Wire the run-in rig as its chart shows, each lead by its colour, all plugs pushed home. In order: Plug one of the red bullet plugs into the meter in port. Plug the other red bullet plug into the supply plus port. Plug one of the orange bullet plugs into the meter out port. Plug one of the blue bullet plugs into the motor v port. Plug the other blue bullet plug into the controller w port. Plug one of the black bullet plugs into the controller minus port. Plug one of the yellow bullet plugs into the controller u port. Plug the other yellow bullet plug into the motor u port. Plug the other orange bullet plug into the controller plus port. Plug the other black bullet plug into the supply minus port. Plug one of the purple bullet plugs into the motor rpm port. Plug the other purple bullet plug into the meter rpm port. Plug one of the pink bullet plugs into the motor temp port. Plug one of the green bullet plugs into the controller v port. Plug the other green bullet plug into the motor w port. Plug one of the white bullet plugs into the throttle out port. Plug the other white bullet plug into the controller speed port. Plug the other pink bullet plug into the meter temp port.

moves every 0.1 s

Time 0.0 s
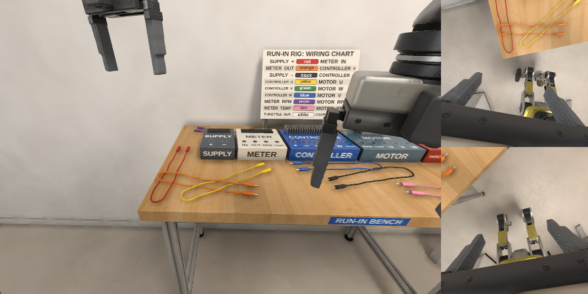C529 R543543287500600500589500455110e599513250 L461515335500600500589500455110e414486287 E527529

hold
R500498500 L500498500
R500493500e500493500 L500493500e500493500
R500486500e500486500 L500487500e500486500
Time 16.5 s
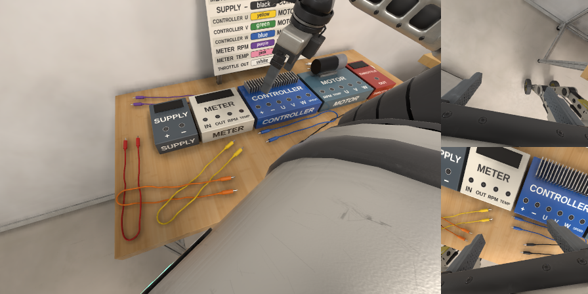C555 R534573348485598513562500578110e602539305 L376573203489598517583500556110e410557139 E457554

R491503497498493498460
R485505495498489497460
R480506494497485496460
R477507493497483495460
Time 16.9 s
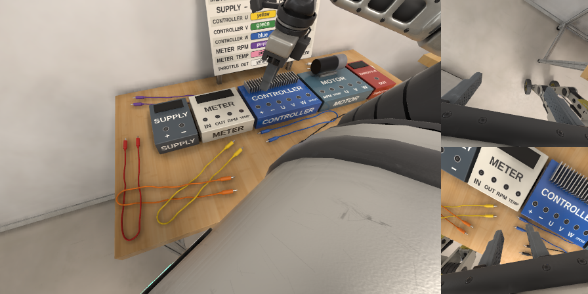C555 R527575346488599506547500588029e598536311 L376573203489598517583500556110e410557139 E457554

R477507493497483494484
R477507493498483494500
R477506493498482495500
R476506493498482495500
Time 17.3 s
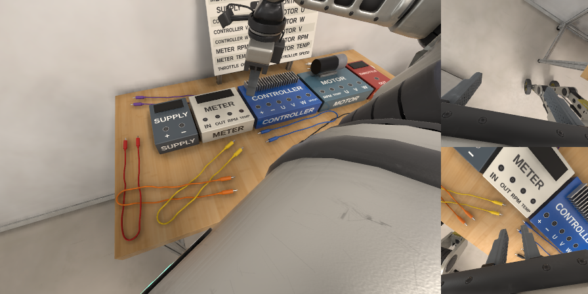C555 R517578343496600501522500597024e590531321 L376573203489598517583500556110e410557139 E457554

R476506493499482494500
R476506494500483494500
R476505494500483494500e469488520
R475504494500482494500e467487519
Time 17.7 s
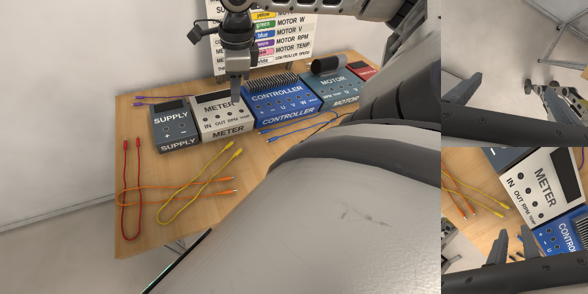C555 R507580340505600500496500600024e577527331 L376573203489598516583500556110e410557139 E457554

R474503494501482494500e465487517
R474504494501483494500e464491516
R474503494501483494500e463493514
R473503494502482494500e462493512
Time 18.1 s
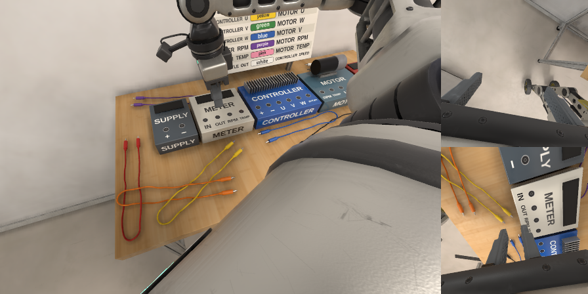C555 R496582338514599504470500596024e562523338 L376573203489598516583500556110e410557139 E457554

R472502494502482495500e462494509
R471501494502483495500e461494507
R471501495503483495500e460492504
R471501495504482495500
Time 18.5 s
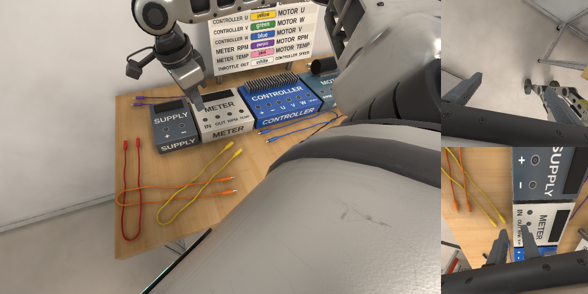C555 R483582335520597513446500584024e544519341 L376573203489598516583500556110e410557139 E457554

R471501494504482495500
R471501494504483495500
R471501495504483496500
R470501495504482496500
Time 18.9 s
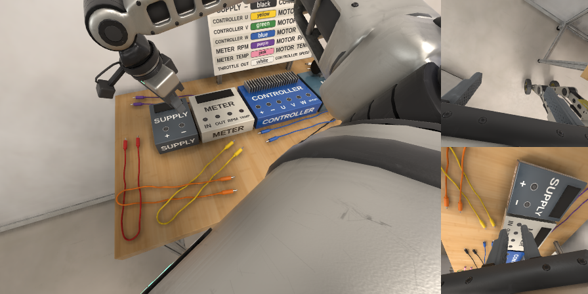C555 R471583333523594524426500568024e528518340 L376572203489598516583500556110e410557139 E457554

R470501495505482497500
R470501495505483497500
R470500496505483497500
R469500495506482497500
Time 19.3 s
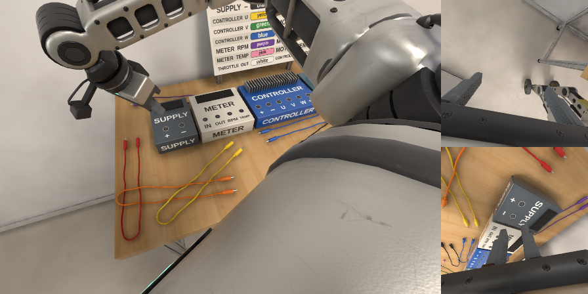C555 R459583331520592535413501549024e514517337 L376572203489598516583500556110e410557139 E457554

R469501495506482498500
R470503495506482499500e475497488
R472506496506483499500
R475510496506483499500
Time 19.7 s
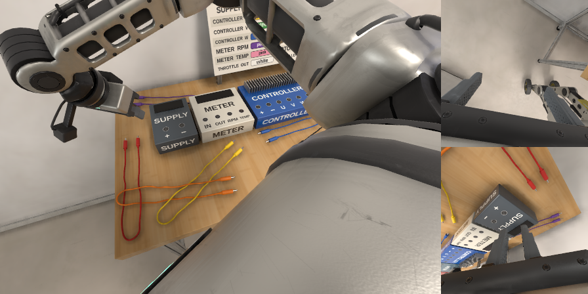C555 R445585329511587549402500522024e503517332 L376573203489598517583500556110e410557139 E457554

R478515496506483499500
R481521498506484500500
R484525498505485500500
R488531498505485500500
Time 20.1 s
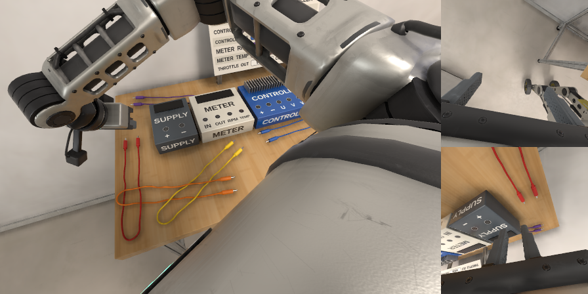C555 R438593328501583556400501501024e497521329 L376573203489598517583500556110e410557139 E457554

R490535499505485501500
R493538499505485501500
R494537499505486501500e494517497
R495530499504489501500e495513497
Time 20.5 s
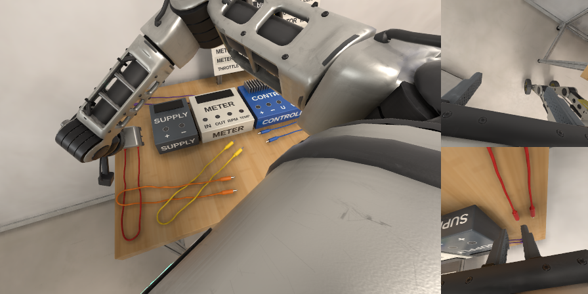C555 R434610328486578561403501478024e494529328 L376573203489598517583500556110e410557139 E457554

R497521500502493501500e498510499
R498511499501496501500
R499503500
hold
hold
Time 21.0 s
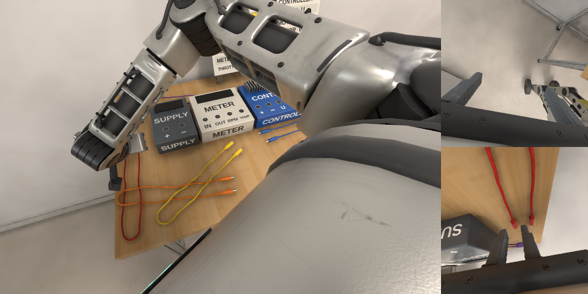C555 R433614328482577562404500473024e493532327 L376573203489598517583500556110e410557139 E457554

hold
R498503507
R496507513500501500500
R495509518
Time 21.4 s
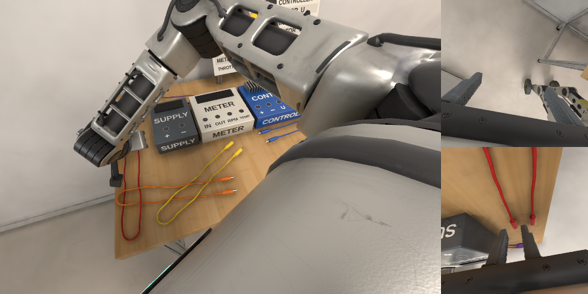C555 R433615331483577562404500473024e493533327 L376573203489598517583500556110e410557139 E457554

R495510518
R496511513
R498513506
R499510502
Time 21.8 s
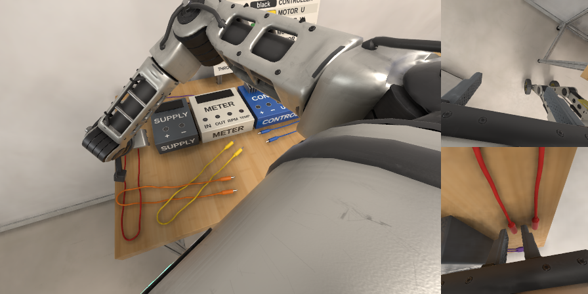C555 R431620336483577562404500474024e493536327 L376573203489598517583500556110e410557139 E457554

R500507500
R500503500
hold
R500500500500500500476
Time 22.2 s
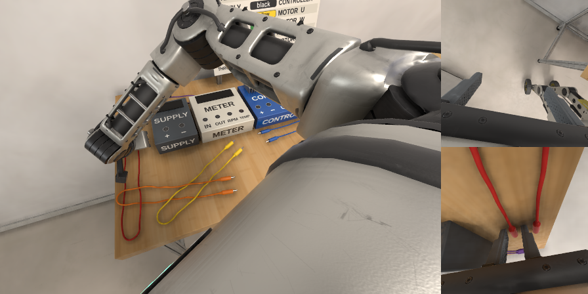C555 R431622336483577562404500474024e493538327 L376573203489598517583500556110e410557139 E457554

hold
hold
hold
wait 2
R500490500499502500500
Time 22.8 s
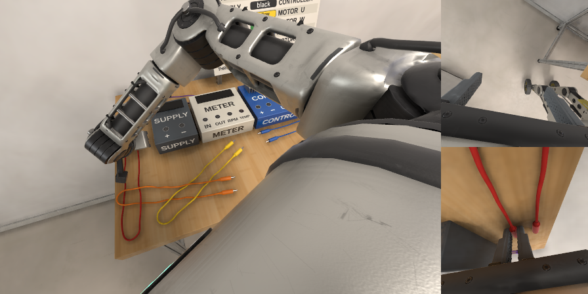C555 R431622336483577562404500474011e493538327 L376573203489598517583500556110e410557139 E457554

R500479500498503500500
R501467500497505499500
R502460500496506499500e504473503
R501456499496507499500
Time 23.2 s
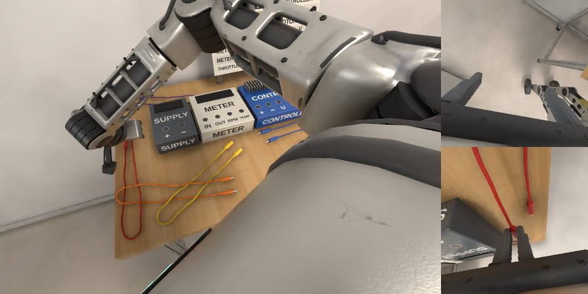C555 R431609336488579560402500480011e495529329 L376573203489598517583500556110e410557139 E457554

R501456499496507499500
R502456500495507499500
R503457501494509499500
R506464502492511499500
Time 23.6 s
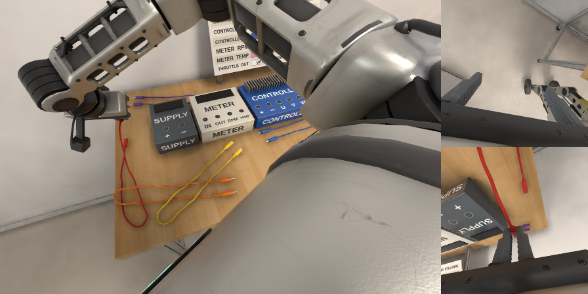C555 R432592336494583555401499489011e498519330 L376573203489598517583500556110e410557139 E457554

R509474503491514499500
R511484505490515500500
R512490506490516501500
R513492506490516502500
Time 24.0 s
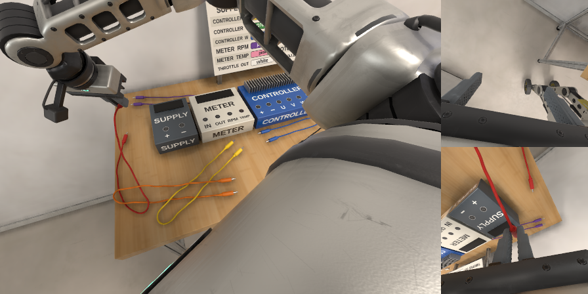C555 R437582338505591542401500513011e502517331 L376573203489598517583500556110e410557139 E457554

R512492505489516502500e510497505
R512493505489516502500
R512493505490516503500
R513494504490516504500
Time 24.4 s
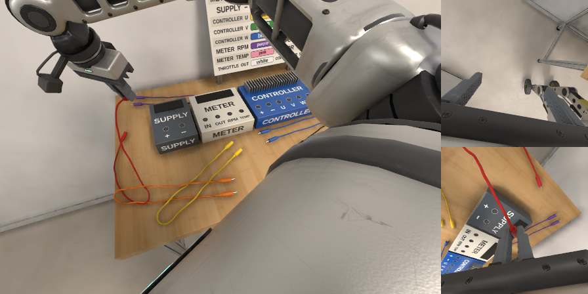C555 R442579340509596525407500536011e508516334 L376573203489598517583500556110e410557139 E457554

R514495503491516504500
R514497502491515505500
R514498501491515505500
R516499501491516506500
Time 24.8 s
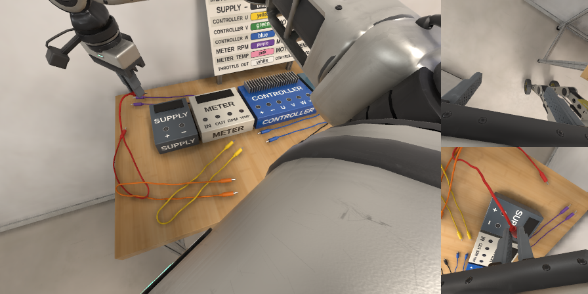C555 R448577341506599510418500557011e516518338 L376573203489598517583500556110e410557139 E457554

R517499500491516506500
R517501499492516507500
R517502498493515508500e532504506
R519503498493515508500e535503504
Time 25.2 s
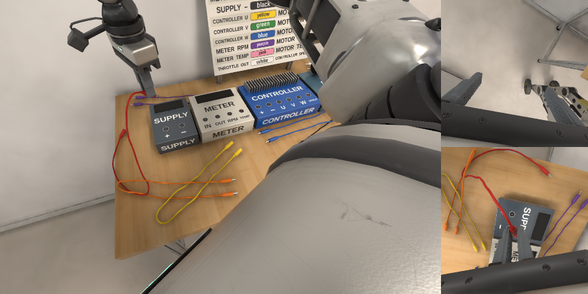C555 R455578340496600498433499575011e529520341 L376573203489598517583500556110e410557139 E457554

R520503498493516508500
R519504498493516508500
R519504498494516509500
R519504498495515509500
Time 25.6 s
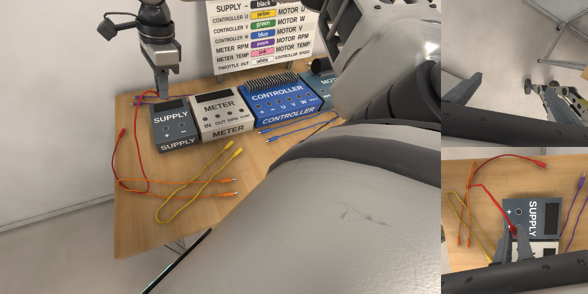C555 R462578339484598491450500587011e545523341 L376572203489598517583500556110e410556139 E457554

R519504498496515509500
R518504499496516510500
R519504499496516510500
R519503500497515510500
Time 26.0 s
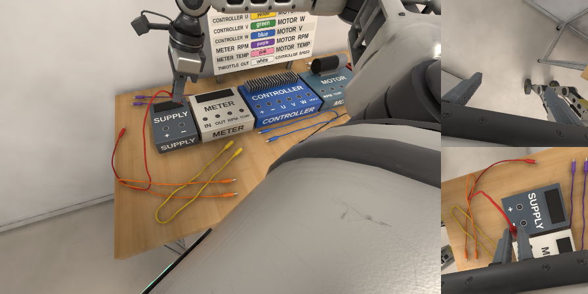C555 R472580339466594492475500597011e562527338 L376572203489598517583500556110e410556139 E457554

R519503500498515510500
R519503500499516511500
R519504500499516511500
R519504501499515510500
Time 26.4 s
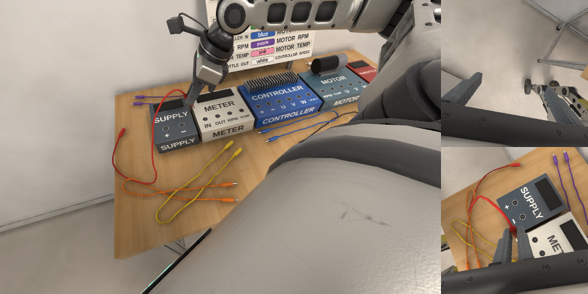C555 R480582339450587500498500600011e578530330 L376572203489598517583500556110e410556139 E457554

R519503502500515510500
R519503503501516510500
R516502505502516511500
R509500511502516511500
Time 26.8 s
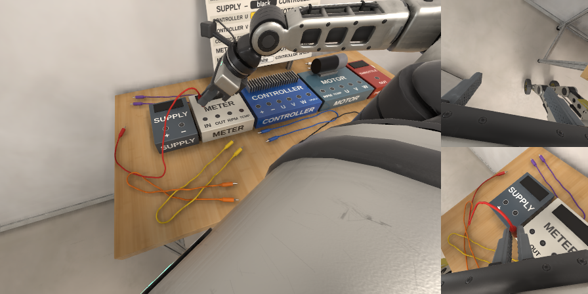C555 R487583340439578514522500598011e591532319 L376572203489598517583500556110e410556139 E457554

R502499518503515510500
R497507521503515509500
R495517520503514508500
R497529513503510506500
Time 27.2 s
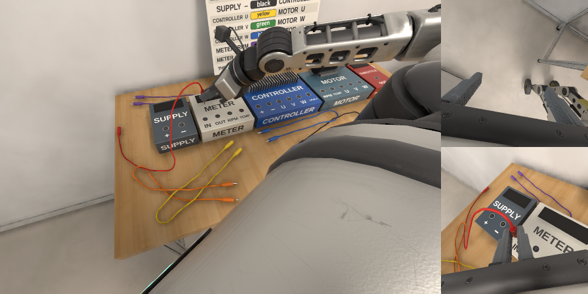C555 R487586348434568531543500591011e593533318 L376572203489598517583500556110e410556139 E457554

R499536505503507504500
R500532501502505503500
R500523500501503502500
R500512500
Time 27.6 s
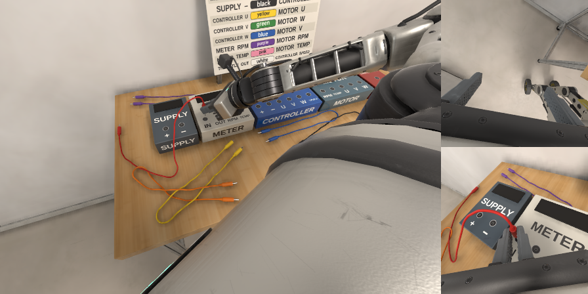C555 R487599349433564538549500587011e589534322 L376572203489598517583500556110e410556139 E457554

R500504500
hold
hold
hold
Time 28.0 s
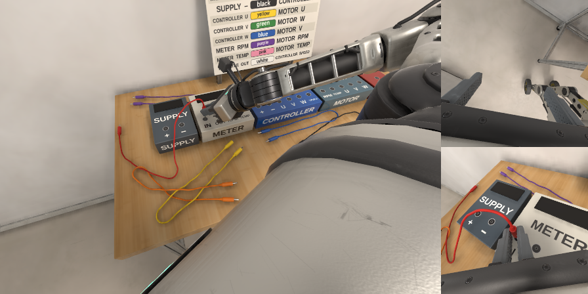C555 R487600349433564538550500587011e589535322 L376572203489598517583500556110e410556139 E457554

R500501501501500501500
R500503501501500503500
R500505501501500503500
R500505500
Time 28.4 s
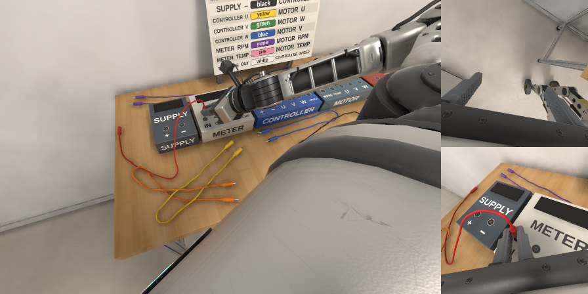C555 R487601350432562539550500587011e588535322 L376572203489598517583500556110e410556139 E457554

R500505500
R500506500
R500506500
R500506500
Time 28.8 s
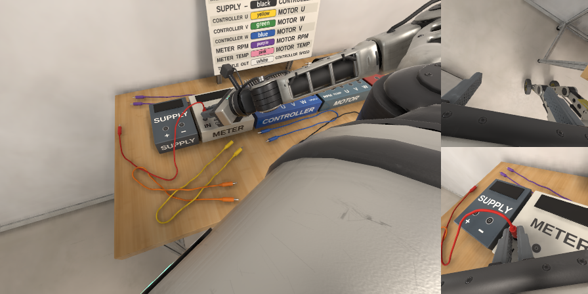C555 R487603350431561539549500587011e588535323 L376572203489598517583500556110e410556140 E457554

R500507500
R500508500
R500509500
R500510500e495500505
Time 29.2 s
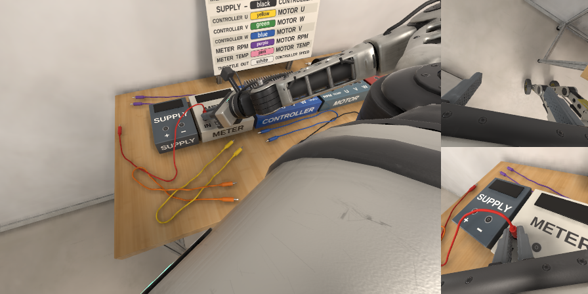C555 R487605350431561539549500587011e587536324 L376572203489598517583500556110e410556140 E457554

R500511500e495499505
R500510500
R500513500
R500501501500500500500
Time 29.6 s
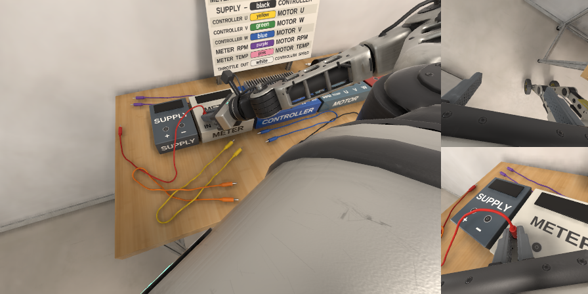C555 R486606350430560540549499587011e586536325 L376573203489598517583500556110e410557140 E457554

R500501501498500498500
hold
R500501500
hold
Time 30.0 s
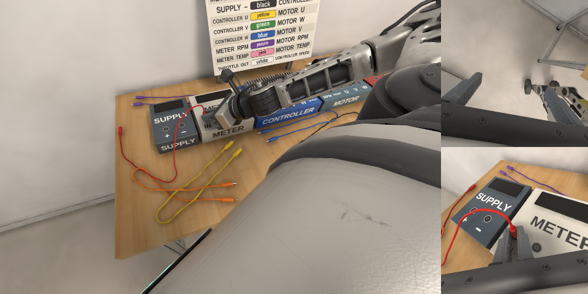C555 R487606350431561539549500587011e586536324 L376573203489598517583500556110e410557140 E457554

hold
R500501500500500500514
R501501500499501499500
hold
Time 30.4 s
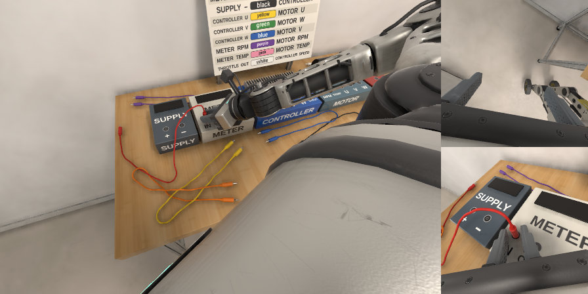C555 R487606350431561539549500587023e586536324 L376573203489598517583500556110e410557139 E457554

hold
hold
R503495498
R509488495
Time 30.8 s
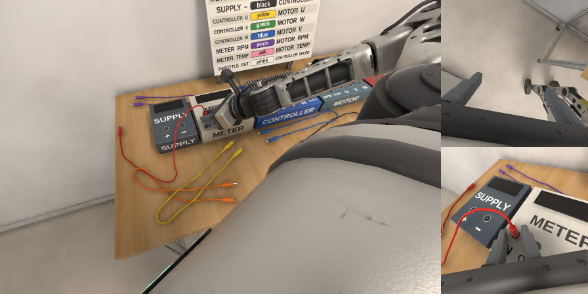C555 R487606349432562539550500587025e587535323 L376573203489598517583500556110e410557139 E457554

R512480491500498499500
R511473488499494497500
R502473490497490494500
R490481493496487492500
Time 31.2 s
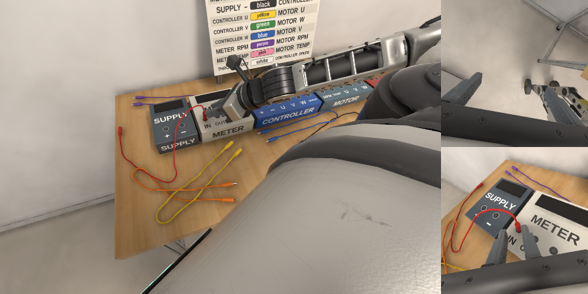C555 R491597346432564535545500589025e594533316 L376573203489598517583500556110e410557139 E457554

R482488494496484490500
R481489494496484490500
R482488494497484490500
R482488495498484490500
